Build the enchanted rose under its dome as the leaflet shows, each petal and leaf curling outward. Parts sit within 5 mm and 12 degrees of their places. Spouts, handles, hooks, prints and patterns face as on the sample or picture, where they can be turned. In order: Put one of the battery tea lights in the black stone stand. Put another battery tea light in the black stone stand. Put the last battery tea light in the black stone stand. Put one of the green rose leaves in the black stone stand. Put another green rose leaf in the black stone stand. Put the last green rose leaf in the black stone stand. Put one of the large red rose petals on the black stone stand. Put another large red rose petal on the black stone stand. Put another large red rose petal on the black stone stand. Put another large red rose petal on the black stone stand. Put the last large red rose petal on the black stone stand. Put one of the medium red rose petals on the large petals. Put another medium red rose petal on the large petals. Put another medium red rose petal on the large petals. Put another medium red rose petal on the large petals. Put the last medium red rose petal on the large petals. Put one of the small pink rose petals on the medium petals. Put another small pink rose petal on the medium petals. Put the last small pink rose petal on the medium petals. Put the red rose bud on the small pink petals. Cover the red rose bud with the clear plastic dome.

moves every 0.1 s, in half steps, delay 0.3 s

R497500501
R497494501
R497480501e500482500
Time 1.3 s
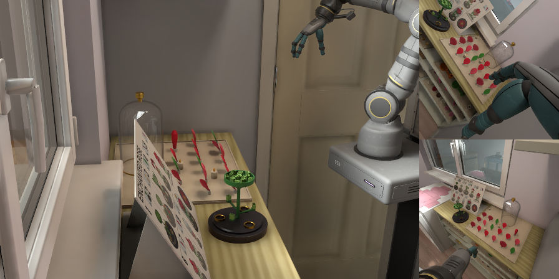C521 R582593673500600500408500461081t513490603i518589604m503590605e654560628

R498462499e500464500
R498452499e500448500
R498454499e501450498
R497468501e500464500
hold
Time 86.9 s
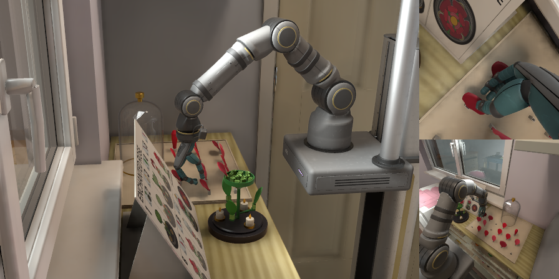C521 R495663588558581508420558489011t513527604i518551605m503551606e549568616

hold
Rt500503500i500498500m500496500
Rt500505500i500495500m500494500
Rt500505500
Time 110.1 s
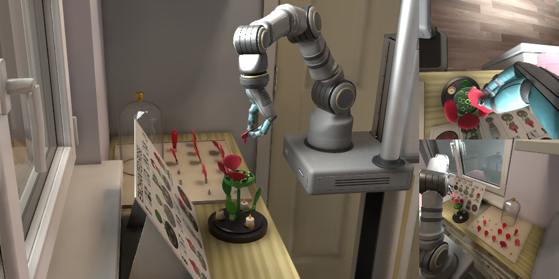C521 R528611546462587533571550450000t513535604i518544605m503544605e562560609

R501548503
hold
hold
R499500502
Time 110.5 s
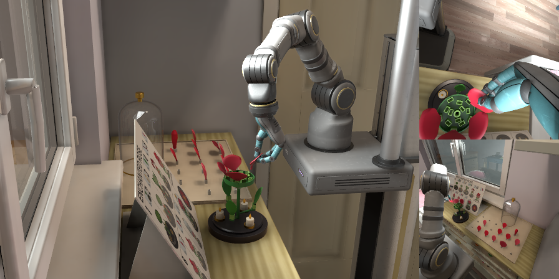C521 R531628542459587527578549462000t513535604i518544605m503544605e560562607

hold
hold
R498500503499500502500
R498504503496502502500
R497506505495504504500
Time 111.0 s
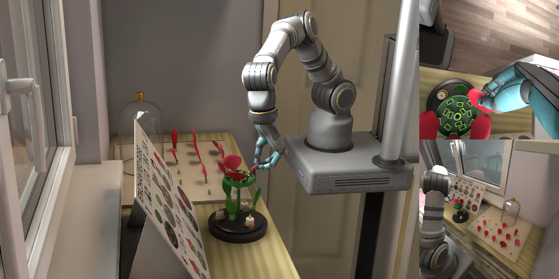C521 R531629542459587527578549461000t513535604i518544605m503544605e560562607

R498508503
R497510505
R495512504m500495497
R495514504
R495516504498500499500
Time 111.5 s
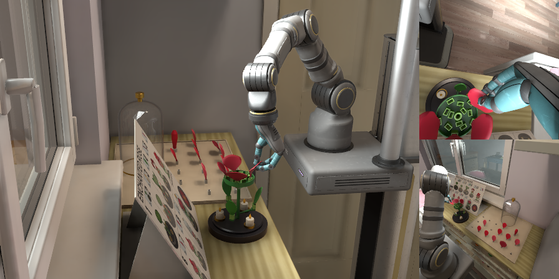C521 R531630542458587526577550459000t513535604i518544605m503544605e560562608

R495518504
R495520504
R496516502
hold
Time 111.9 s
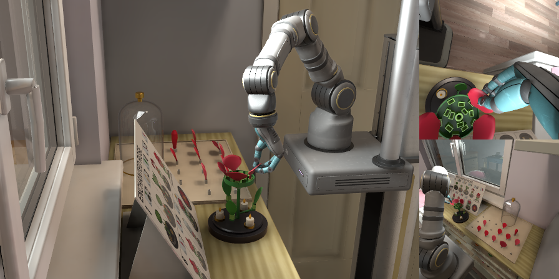C521 R531632542458587526576550459000t513535604i518544605m503544605e560562608

hold
hold
R496502502t501510496i499494497m501497498
R497500501t500503499i500498499m500499499
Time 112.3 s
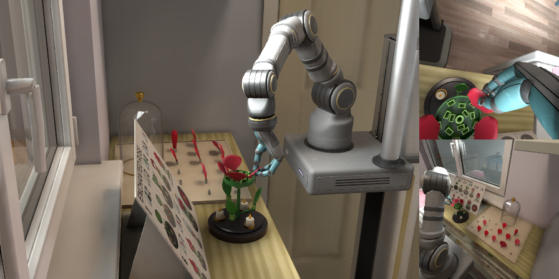C521 R531634542458587525577549459000t513534604i518544605m503544605e560562608

R499500502t500499500i500501500m500501500
R500498500t500499500i500501500
Rt500498500i500502500m500502500
R500494500t500498500i500502500m500503500
R506482497t500497500i500503500
R515464495500502500500i500502500m500503500
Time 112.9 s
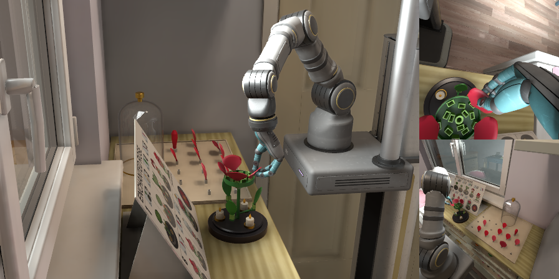C521 R531634542458587526577549459001t513532604i518546605m503545605e560562608

R523442500500510500500
R525432517502524501500t500498500i500502500m500503500
R507454560504546500500
R486488600505568499500m501501501
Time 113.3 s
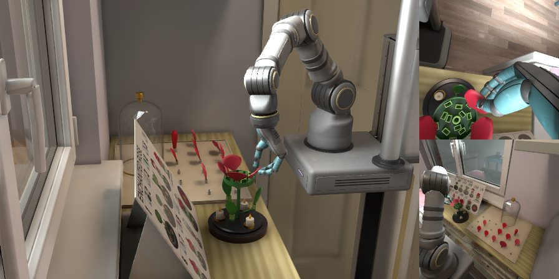C521 R532631541458587526576549458007t513530604i518549605m503549605e560562608

R465520632506582497500t500499500
R455534645506590497500
R452540650506592497500
R451542652506592497500
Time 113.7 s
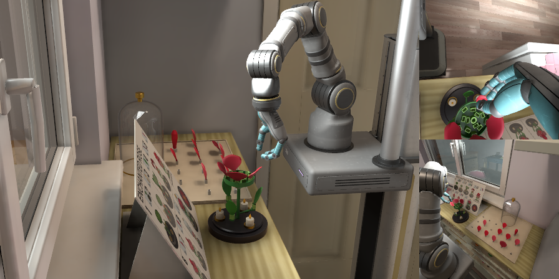C521 R533625551466586537563550441010t513528604i518550605m503551605e566556613

R453542653505592496500
R453542653506592494500
R453542653506592494500
R452540655504590493500
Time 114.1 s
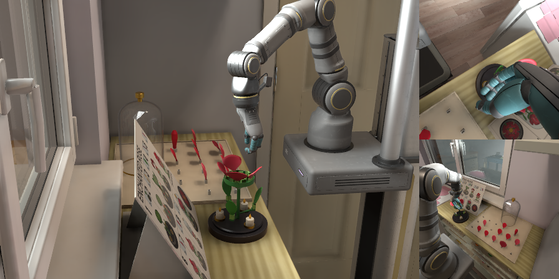C521 R527631575491585551527552419010t513528604i518550605m504551606e573552622

R452542655503590495500
R452542657503590495500
R454542658501592494500
R454542658501592494500
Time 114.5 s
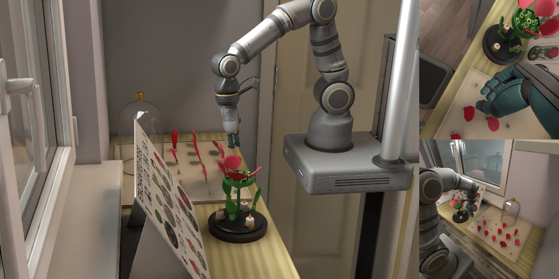C521 R520638600521584550485554417010t513528604i518550605m504551606e575550627

R454540658500592493500
R456542659501590494500
R455542661500590493500
R458544659499590495500
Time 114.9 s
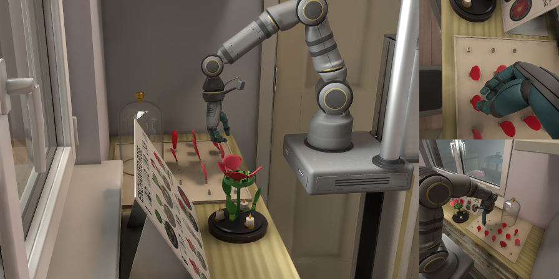C521 R512646628549582529444556438010t513528604i518550605m504551606e569553634

R462546649499584495500e448542562
R468550630498574496500
R478552589499550497500
R489552547
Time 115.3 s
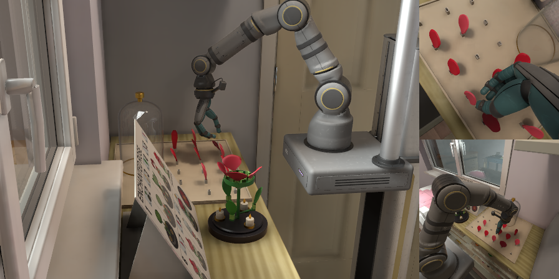C521 R506653652560580500423558472010t513528604i518550605m504551606e559558642

R495536516502510501500
R498520503
hold
hold
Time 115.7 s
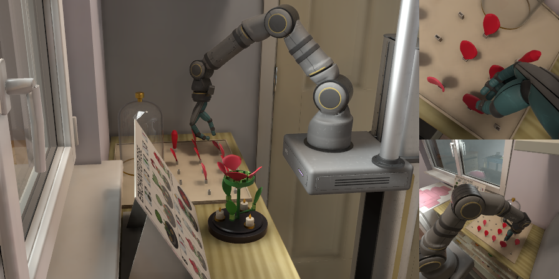C521 R503660663560579487420559489010t513528604i518550605m504551606e554563648

hold
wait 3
R499500497
hold
hold
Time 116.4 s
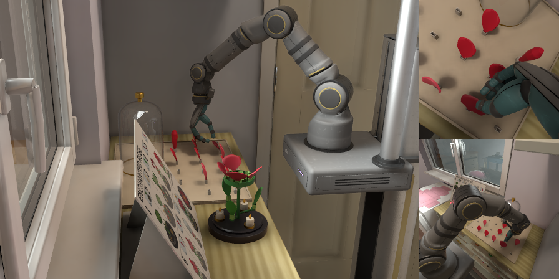C521 R503662663559579487420559490010t513528604i518550605m504551606e554564649

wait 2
R507506500
R516514500
R522522499
R520524498
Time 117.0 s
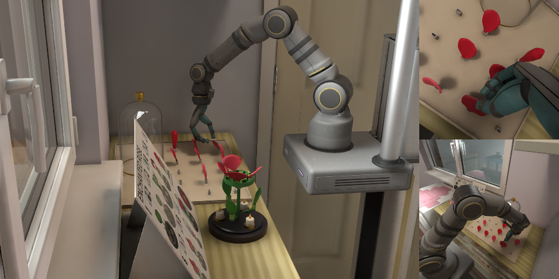C521 R503662663559579487420559490010t513528604i518550605m504551606e554564648

R513518498
hold
hold
Rt500503500i500499501m500497500
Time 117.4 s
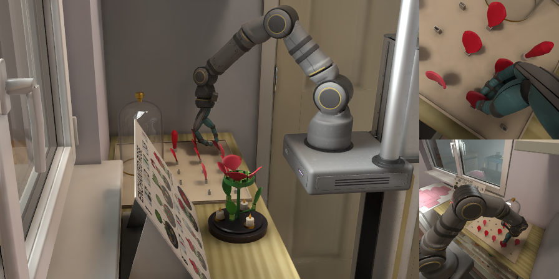C521 R506666663559579486420559490010t513528604i518550605m504551606e554564649

Rt500505500i500497501m500495500
Ri500496500m500494500
Rt500505500i500493500m500494500
R500498500t500504500i500494500m500495500
R500492500t500501499i500497499m500499499
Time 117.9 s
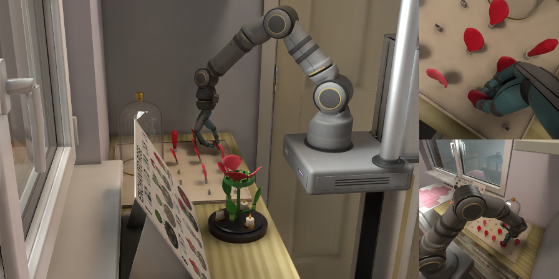C521 R506666663559579487420559490007t513530604i518550606m504548606e554564649

R498484499t500507497i499496497m500498498
R498472499t501513495i499494496m500496497
R496462500t502516494i499493496m500495497
R496460500
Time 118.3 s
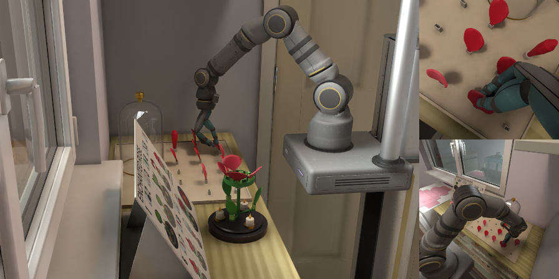C521 R506666663559579487420559490000t513532605i518545606m504544606e554564649

R497466501t501513495
R497478501i499491496
hold
hold
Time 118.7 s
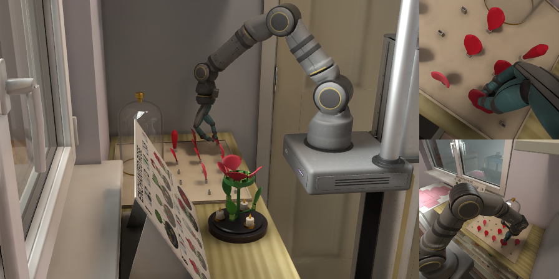C521 R506661663559579487419558490000t513534604i517545605m503544605e556562648

R500500500
hold
hold
hold
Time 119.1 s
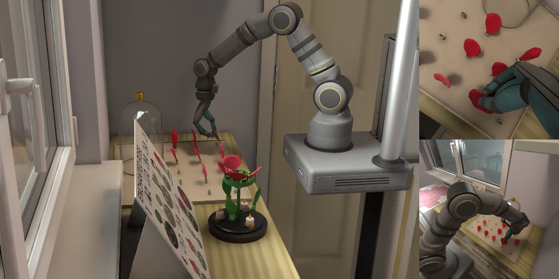C521 R506658663559579487420559490000t513534604i517545605m503544605e557561647

R493484508497498501500
R486468508496502500500
R476452481496518500500
R470444443496540500500
R468444400497560501500
R468446372497574501500
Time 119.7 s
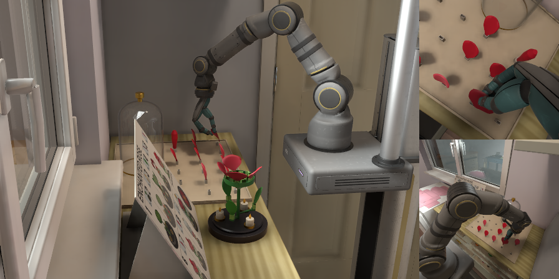C521 R504654663559579484419558491000t513534604i517545605m503544605e557561647

R470448357497582501500
R472450349497586501500
R477450348497588501500
R482450348499588502500
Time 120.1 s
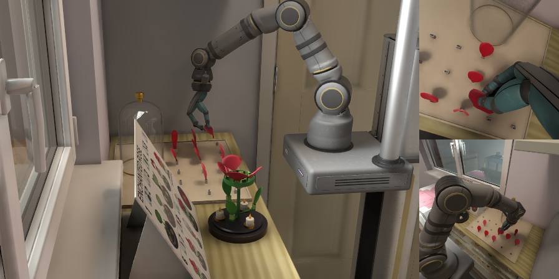C521 R499646647551579466420558515000t513534604i517545605m503544605e561557642

R491450349499588502500
R499450351499588502500
R508450352501588503500
R516450354501590503500
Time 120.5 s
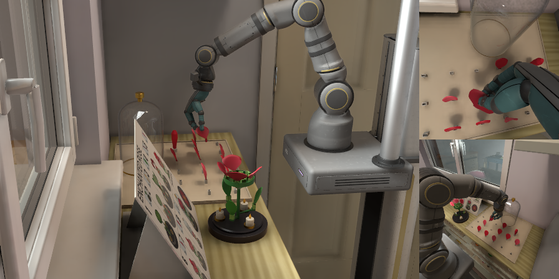C521 R495637619525579445439558554000t513534604i517545605m503544605e571551631

R525450357503590502500
R535452361503590502500
R547452363504588500500
R557454367504586500500
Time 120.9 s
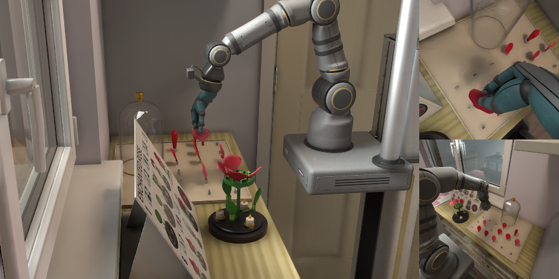C521 R495631597499580440466556575000t513534604i517545605m503544605e577550627

R566458379505582499500t500513495i501492497
R573462390505576499500
R568472410506564497500e498514443
R556482435505548496500e518512437
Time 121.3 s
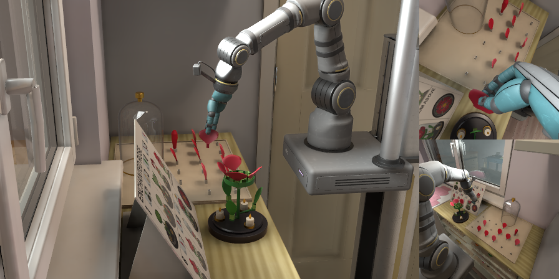C521 R504622573469582452510554584000t513534604i517544605m503544605e578551620

R543490458505534496500e538512432
R536492470502524497500e550514434
R534490473501520498500e554516439
R533490475500520500500e553520441
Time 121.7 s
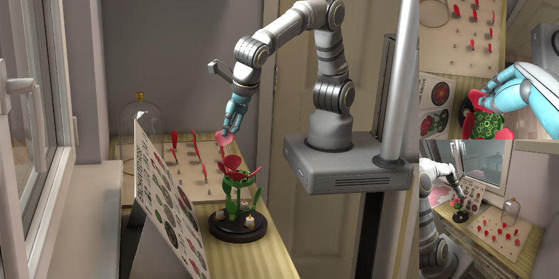C521 R513619561457584466537550578000t512535604i519544605m503544605e579553610

R532490477503520499500e552524442
R532492477503520499500e548528442
R536508482503522499500e554534439
R547544490501528498500e569544436
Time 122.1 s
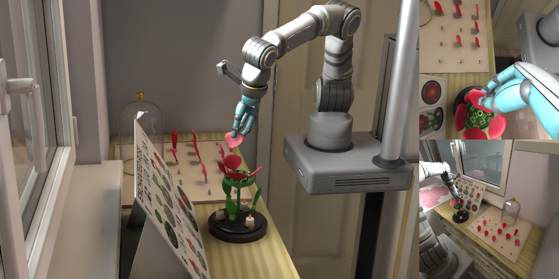C521 R518618557455585471545549574000t512535604i519544605m503544605e586555603

R552566502501528498500e576548440
R543568509498524499500e565542457
R527550513497516501500e543528474
R512528512
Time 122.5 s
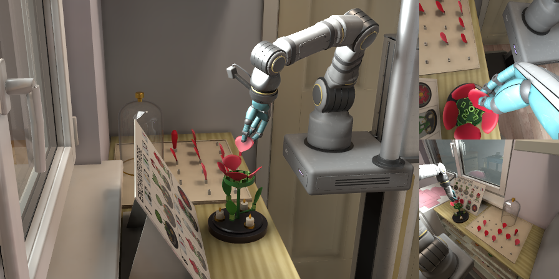C521 R525621555453585479555548569000t512535604i519544605m503544605e594560593

R503512506500504500500
hold
hold
hold
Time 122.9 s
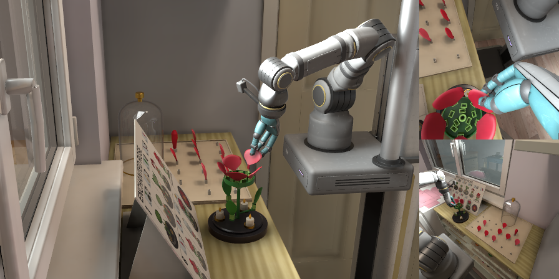C521 R530629556450585482561549563000t512535604i519544605m503544605e603565588

hold
Rt501513494i498493497m501494497
R498500503
hold
hold
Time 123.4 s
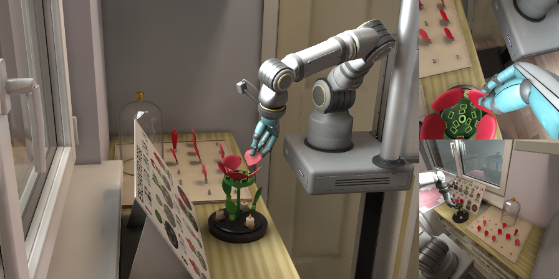C521 R530629556451585483561548563000t513535604i519544605m503544605e603566587

hold
R496502502499500497500
R495504504500500493500e493508492
R495506504499500490500e494512487
